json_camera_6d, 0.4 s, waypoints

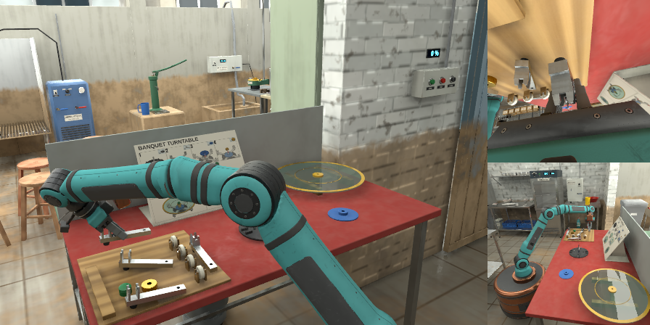R -365 211 1162, 55 64 53, -51 -25 82, 22. Camera 626, -3 -95 -30
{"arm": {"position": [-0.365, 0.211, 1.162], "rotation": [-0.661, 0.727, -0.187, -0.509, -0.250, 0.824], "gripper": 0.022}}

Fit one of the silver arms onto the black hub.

{"arm": {"position": [-0.227, 0.178, 1.173], "rotation": [-0.419, 0.816, -0.399, -0.821, -0.153, 0.550], "gripper": 0.009}}
